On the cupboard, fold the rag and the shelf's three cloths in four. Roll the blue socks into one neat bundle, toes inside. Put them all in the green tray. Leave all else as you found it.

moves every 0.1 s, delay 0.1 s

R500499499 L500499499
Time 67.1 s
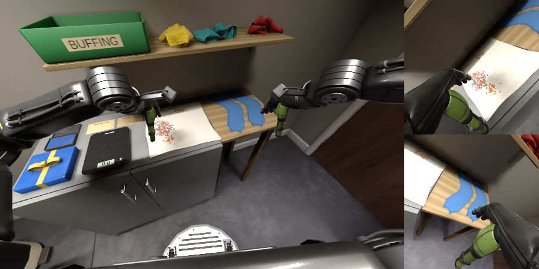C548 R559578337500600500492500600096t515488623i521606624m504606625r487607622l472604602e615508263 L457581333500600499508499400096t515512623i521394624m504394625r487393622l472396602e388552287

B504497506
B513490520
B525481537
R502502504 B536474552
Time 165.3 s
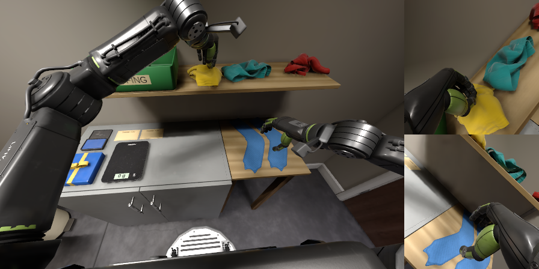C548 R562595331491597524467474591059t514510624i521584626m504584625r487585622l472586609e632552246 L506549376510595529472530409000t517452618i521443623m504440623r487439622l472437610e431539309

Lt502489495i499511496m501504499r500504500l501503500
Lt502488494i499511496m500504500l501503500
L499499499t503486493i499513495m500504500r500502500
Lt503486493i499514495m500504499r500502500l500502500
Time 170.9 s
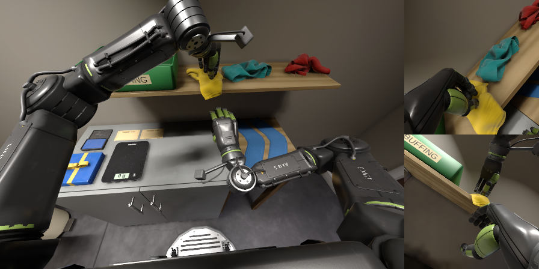C548 R510583342483543589492410542050t515514624i521580626m504579626r487580622l472582609e595578302 L507551364510595529472530409005t515463624i521443625m504443625r487443622l473441610e428541308

R493479498514500503500t500501500i500499500r500498500l500497500e492500505
R494482499512500502500t500506500i500497500m500498500
R494484500510500502500t500501500i500499500m500499500
R495485503509500502500t500506499i500496499m500497499
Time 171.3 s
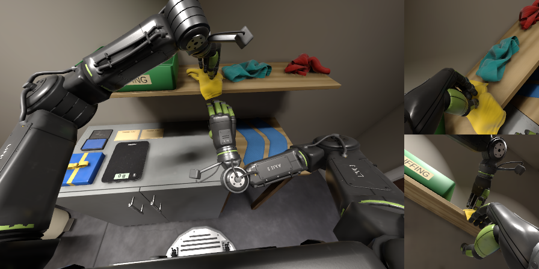C548 R507574341482524595496403524049t515515624i521579626m504579626r487579622l472581609e591579304 L507551364510595529472530409005t515463624i521443625m504443625r487443622l473441610e428541308

R495487506507499501500t500499500i500499500m500499500
R495488510506499501500
R496488513506499501500i500501500
R496490514505498501500e500492503
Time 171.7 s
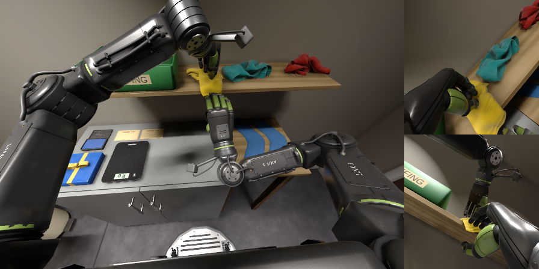C548 R505567345481511598498401511044t515518624i521577625m504577625r487578622l472580609e590577305 L507551364510595529472530409005t515463624i521443625m504443625r487443622l473441610e428541308

R497491513504498501500e500489504
R497493510503499500500e499493503
R497495506502499500500
R498497502
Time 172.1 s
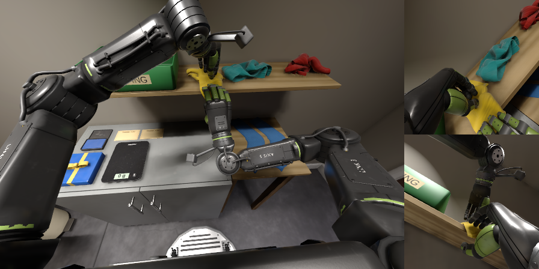C548 R503563350479505598499400505045t515517624i521577625m504577625r487578622l472580609e589574307 L507551364510595529472530409005t515463624i521443625m504443625r487443622l473441610e428541308

hold
R500499499
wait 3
Rt500503500i500499500m500499500r500494500l500494500
Rt501509499i500496500m500497499
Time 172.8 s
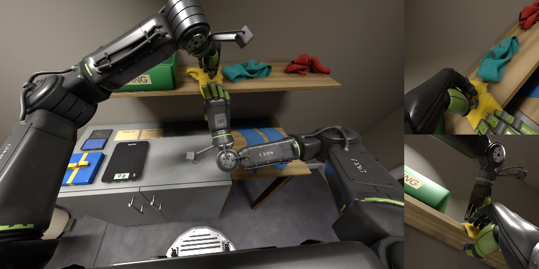C548 R503563352478503597499400503045t515517624i521577625m504577625r487578622l472579609e589574307 L507551364510595529471530409005t515463624i521443625m504443625r487443622l473441610e428540308

Rt500503500i500499500m500499500r500495500
Rt500509499i500495500m500497500r500497500l501497500
Rt499500500i500499500m500499500r500498500
Rt500508499i500495500m500497500r500498500l500498500
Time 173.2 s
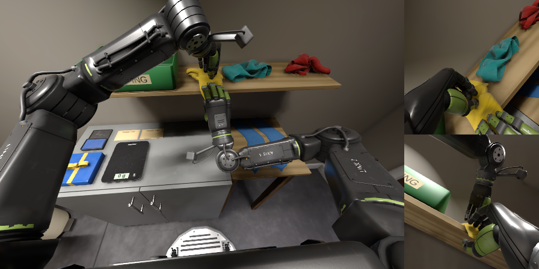C548 R503563352478503598499400503033t515525624i521573625m504574625r487571622l472573609e589574307 L507551364510595529472530409005t515463624i521443625m504443625r487443622l473441610e428540308

R499498498t500499500i501500500m500499500r500498500l500498500
Rt501507499i500496500m500497500r500498500
Rt500496501i500499500m500497500r500501500l500501500
Rt500504500i500497500m500498500r500498500l500498500
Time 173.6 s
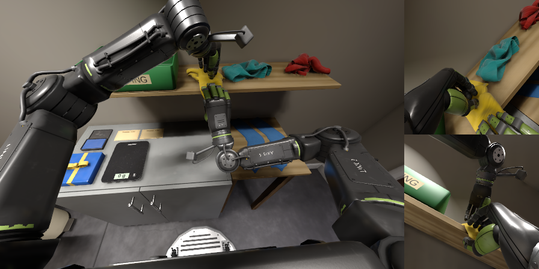C548 R503562352478504598499400503027t515529623i521570625m504572625r487569622l472571609e589574307 L507551364510595529472530409005t515463624i521443625m504443625r487443622l473441610e428540308

Rt500498501i500498500m500496500r500499500l500499500
R499498498t500505499i500497500m500498500r500496500l500496500
Rt500500501i500497500m500496500
R500498498t500507498i500497499m500498499r500496500l500496500
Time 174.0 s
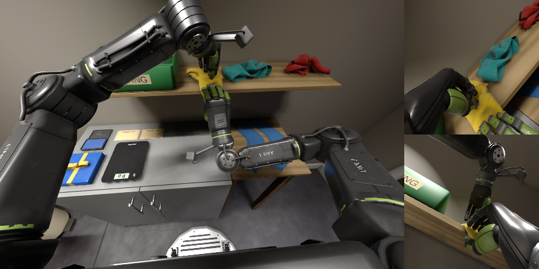C548 R503562351478504597499400503022t515530624i521567625m504568625r487566622l472568609e589574307 L507551364510595529472530409005t515463624i521443625m504443625r487443622l473441610e428540308

R500498498t501516496i500492498m500496499r500497500l500497500
Rt502522492i499489497m500494498r500497500l500497500
Rt503524490i499487496m500493498
R499498498t502515493m500494498r500497500l500497500
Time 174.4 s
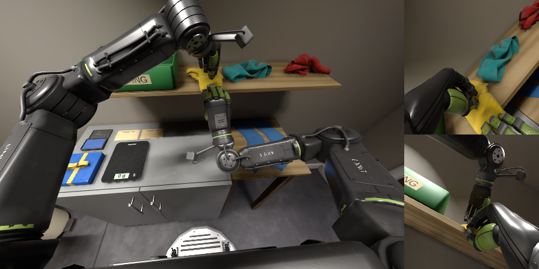C548 R503562351478504598499400503001t516544620i521559623m504564624r488563622l472565609e590574307 L507551364510595529472530409005t515463624i521443625m504443625r487443622l473441610e428540308

Rt502515493i500488496m500495499r500497500l500497500
Ri500487496m500496499r500497500l500497500
Rt502515492i500486495m501496499r500497500l500497500
R499498498t503516491i499485494m501495499r500497500l500497500
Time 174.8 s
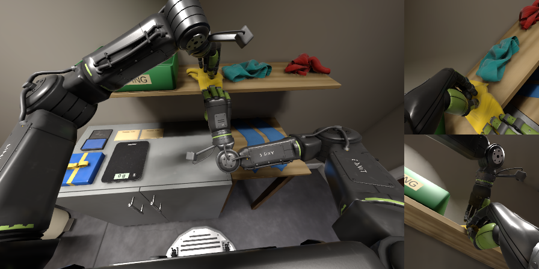C548 R503562351478504598499400503000t516550619i521559624m504557623r488559622l472561609e590574307 L507551364510595529472530409005t515463624i521443625m504443625r487443622l473441610e428540308

Ri498485494r500497500
Rt503517491i498484494
Rm500495498l501499500
Rt503518491i500483494r500499500l501498500
Rm500494498r500498500
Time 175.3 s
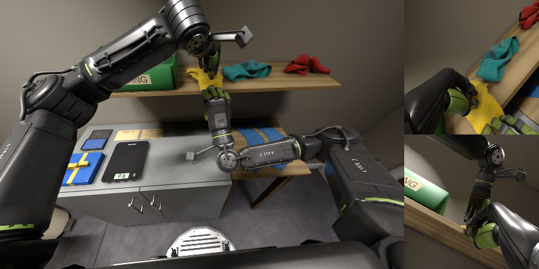C548 R503561351478504597499400503000t516550619i521558625m504557623r488556622l472558609e589573307 L507551364510595529472530409005t515463624i521443625m504443625r487443622l473441610e428540308

Rt503518490
Rt503519490i497483493m500493498r500498500l500499500
Ri497483493l500498500
Ri497482492m501493497
Rt503519489i497481492r500498500
Rt503520489l500499500
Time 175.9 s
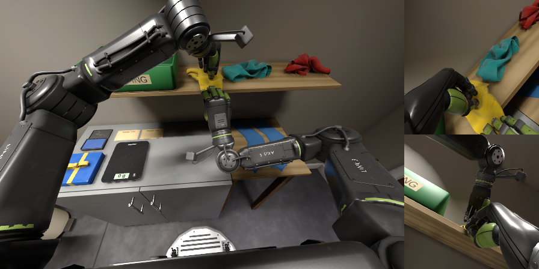C548 R503561351478503597499400503000t516551620i523558625m504556624r487554622l473555609e589573307 L507551364510595529472530409005t515463624i521443625m504443625r487443622l473441610e428540308

Rm500493497
hold
Ri500480492m501492497
hold
L499497498
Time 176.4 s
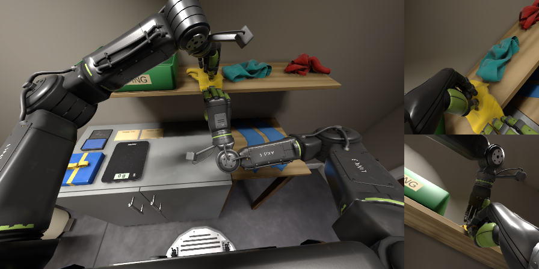C548 R503562351478504597499400503000t514551620i519558626m503555624r487552622l473554609e589573307 L507551364510595529472530409005t515463624i521443625m504443625r487443622l473441610e428540308

Rt505520488r500499499l500499500 L499491498
R500499498 L498484498t500504500i500497500m500497500r500496500l500497500
R500498497i501480491 L497477498
L495472498
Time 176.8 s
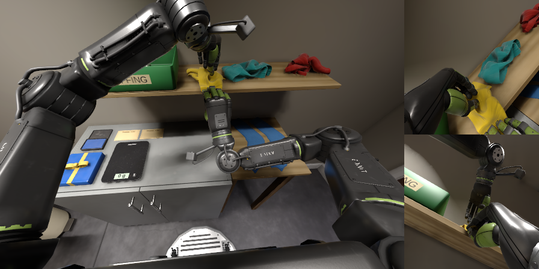C548 R503561351478504597499400503000t515551620i519558626m504555624r487551621l473553609e590574307 L507546364510595529472530409008t515465624i521441625m504441625r487441622l472439610e428539308

R499498498 L494472498e502483497
R499498497i494482492 L492475497t500503500i500497500m500496500r500497500l500496500e498485496
Ri493484493 L486480495500500499500
R499499497i494483493 L478484491499499498500
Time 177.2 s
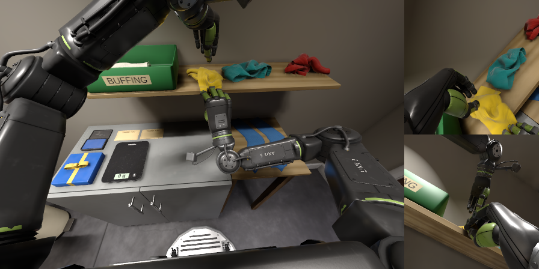C548 R503561350478503597499400503000t516552619i525555625m504555624r487551621l473553609e590574307 L505536364510595529471530409013t515467624i521439625m504439625r487438622l472437610e429532306

R499498497i497482492 L468485485498499496500
R499497497 L459485480498499495500t500504500i500496500m500497500r500497500l500497500
R499494496499500500500 L453486477498499494500
R499490496497500499500t502519489m501492496r500499500 L451488475497499493500e457505482
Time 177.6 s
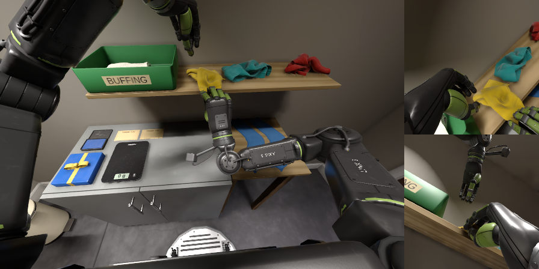C548 R503561349478504597499400504000t517554619i527554625m504554624r487551621l473553609e590574306 L489529357515595527475530408021t515471624i521435625m504435625r487435622l472433610e418532303

R500486497495500499500i492486493 L451490474496499492500e458508480
R500483497494500498500i493488495 L454491474496498492500t500503500i500497500m500497500r500497500l500497500e463511480
R501479497492499498500t503515491i495487494 L460494477496498492500e468511480
R501477497491499498500m501493497 L467497480497499492500
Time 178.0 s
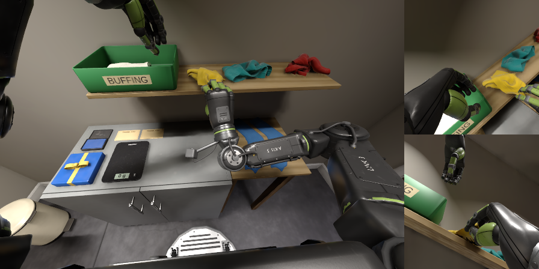C548 R503555348478513597497401512000t515556618i524552624m504554624r487550621l473553609e591570307 L469525346526594524481529406027t515474624i521432625m504432625r487432622l472430610e400536295

R501476497491500498500l500499500 L474502482497498491500
R501477497490500497500e501478503 L478507483496498490500
R501478496490499497500m501493496e501476502 L479513483496498489500
R501478496490500498500e498478503 L479518483496497489500t500503500i500498500m500497500r500497499l500497500
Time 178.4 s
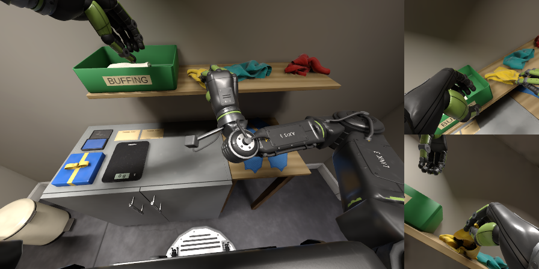C548 R503546347478528593493404527000t516556618i525551624m503554624r487550621l473552609e592562309 L458527338539590520488527404030t515475624i521431625m504431625r487431622l472429610e388542286

R501480496490500498500e498478503 L480523484495497488500
R500479495490500498500 L481526484496497486500e476528464
R500479494490500497500 L483528485496496486500
R499478494490500497500 L485528486496497487500
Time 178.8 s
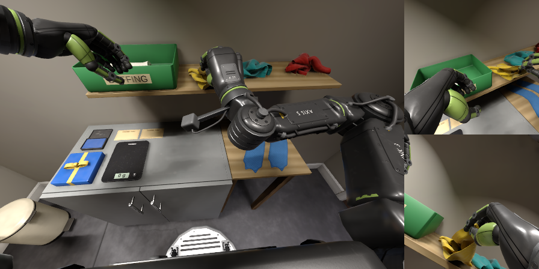C548 R504536346479543588490410542000t515556618i525551624m503554624r487550621l473552609e591551310 L450537331555582518498522403035t515478624i521429625m504428625r487428621l472426610e376553273

R499481494489500497500 L487531489496497487500
R500479493489500497500 L490528491496497487500t500503500i500497500m500498500r500497500l500497500
R500480493489501497500 L493526493497498488500
R500482493489501498500 L496524495498498489500
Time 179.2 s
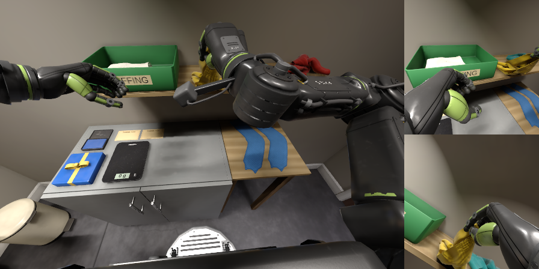C548 R503529343481558579486418556000t515556618i525551624m503554624r487550621l473552609e589542310 L445550327569571516506516401038t515479624i521427625m504427625r487426621l472424610e368561252

R500484493489500498500 L499522498498498490500
R499485493490500498500 L501521499498499490500
R500488493491500498500t504516490 L502522500498499490500
R499491493492500498500 L503523500498499490500
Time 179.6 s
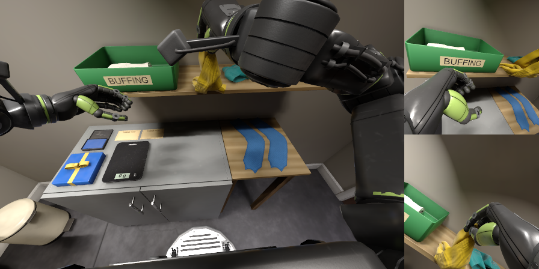C548 R502524340483569570484428567000t515556618i525551623m503554624r487550621l473552609e584534311 L445559326578561515510512401040t515481624i521426625m504426625r487425621l472423610e365558238

R500493492493500498500 L505523499498499489500
R500495491493500498500 L506523499499499490500
R500495491493500498500e495487497 L506522499499499491500
R499495491493500499500e497484495 L507522500498499491500
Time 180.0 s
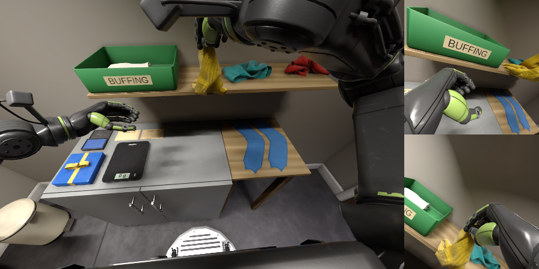C548 R501521336485579560481438576000t515556618i525551623m503554624r487550621l473552609e581529311 L447570327587546515513507401040t515481624i521426625m504426625r487425621l472423610e365556233

R500496490493500499500e497485495 L507521500498499491500
R500496490494500498500e497487496 L506519500499499491500
R500497490494500498500e497487495 L506518499499499492500
R500497490495500499500e498488495 L507515499499499493500
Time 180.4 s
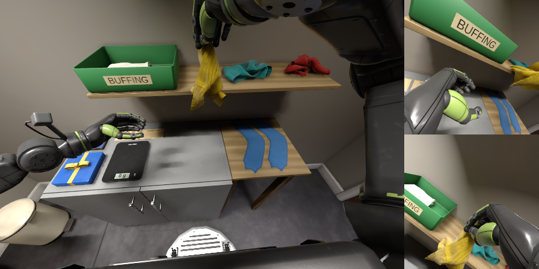C548 R501520332487584553480446581000t515556618i525550623m503554624r487550621l473552609e580523309 L449578327592535515515503401040t515481624i521426625m504426625r487425621l472423610e365559234

R500497492496500499500e499488495 L506512499499499495500
R500498494496500499500e500489495 L505510499499499496500
R501498495e501491495 L503507499
R501498497499500500500e502494496 L502503500500500499500
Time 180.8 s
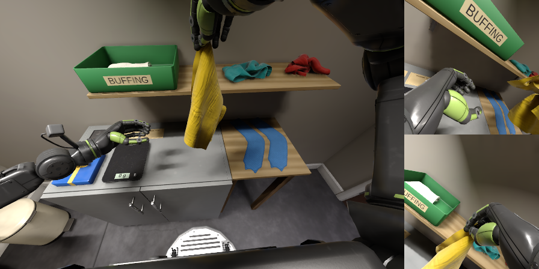C548 R500520329489588546479452585000t515556618i525550623m503554624r487550621l473552609e579517307 L452584327595527516517500401040t515481624i521426625m504426625r487425621l472423610e366564235

R501499498499500500500 L502500500500500499500
hold
hold
hold
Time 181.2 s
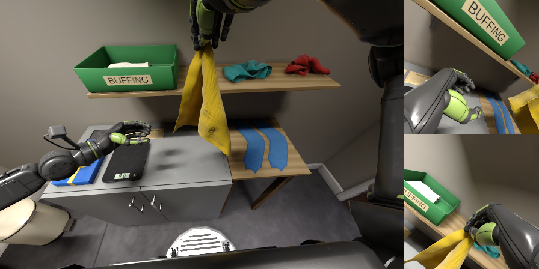C548 R500520328489588545479453586000t515556618i525550623m503554624r487550621l473552609e580516306 L452585327595526516517500401040t515481624i521426625m504426625r487425621l472423610e366565235

hold
R503499498
R504499498
hold
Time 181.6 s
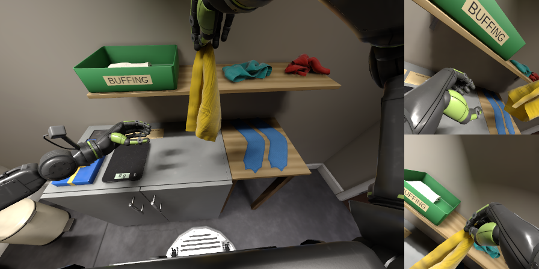C548 R500520328489588546479453586000t515556618i525550623m503554624r487550621l473552609e580516306 L452585327595526516517500401040t515481624i521426625m504426625r487425621l472423610e366565235

R502499499
hold
hold
hold
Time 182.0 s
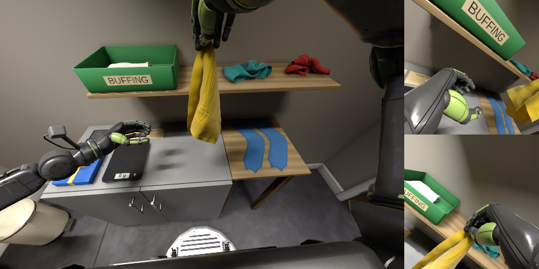C548 R501519328489588546479453586000t515556618i525550623m503554624r487550621l473552609e580516306 L452585327595526516517500401040t515481624i521426625m504426625r487425621l472423610e366565235

hold
hold
hold
hold
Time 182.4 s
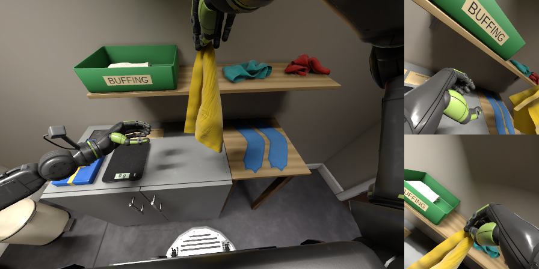C548 R501519328489588546479453586000t515556618i525550623m503554624r487550621l473552609e580516306 L452585327595526516517500401040t515481624i521426625m504426625r487425621l472423610e366565235

hold
hold
hold
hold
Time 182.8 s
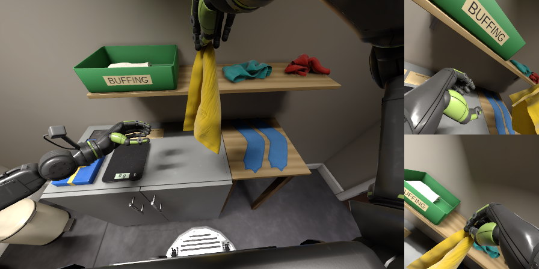C548 R501519328489588546479453586000t515556618i525550623m503554624r487550621l473552609e580516306 L452585327595526516517500401040t515481624i521426625m504426625r487425621l472423610e366565235

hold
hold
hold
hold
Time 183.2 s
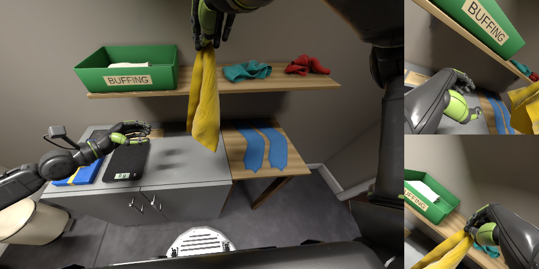C548 R501519328489588546479453586000t515556618i525550623m503554624r487550621l473552609e580516306 L452585327595526516517500401040t515481624i521426625m504426625r487425621l472423610e366565235

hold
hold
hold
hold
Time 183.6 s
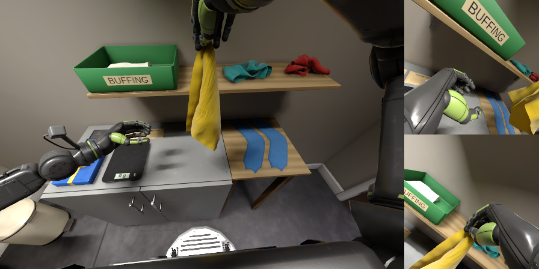C548 R501519328489588546479453586000t515556618i525550623m503554624r487550621l473552609e580516306 L452585327595526516517500401040t515481624i521426625m504426625r487425621l472423610e366565235

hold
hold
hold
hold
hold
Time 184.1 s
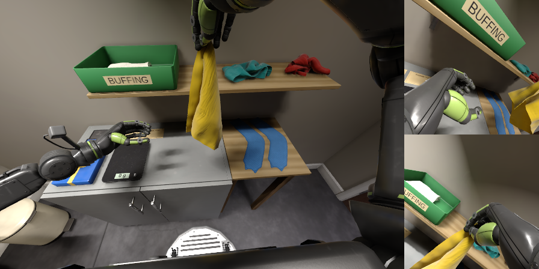C548 R501519328489588546479453586000t515556618i525550623m503554624r487550621l473552609e580516306 L452585327595526516517500401040t515481624i521426625m504426625r487425621l472423610e366565235

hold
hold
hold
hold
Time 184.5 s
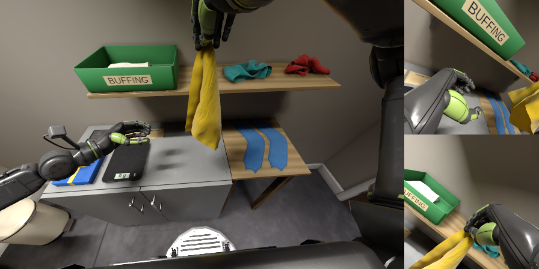C548 R501519328489588546479453586000t515556618i525550623m503554624r487550621l473552609e580516306 L452585327595526516517500401040t515481624i521426625m504426625r487425621l472423610e366565235

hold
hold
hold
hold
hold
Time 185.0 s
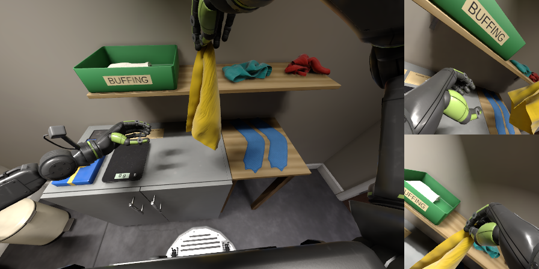C548 R501519328489588546479453586000t515556618i525550623m503554624r487550621l473552609e580516306 L452585327595526516517500401040t515481624i521426625m504426625r487425621l472423610e366565235

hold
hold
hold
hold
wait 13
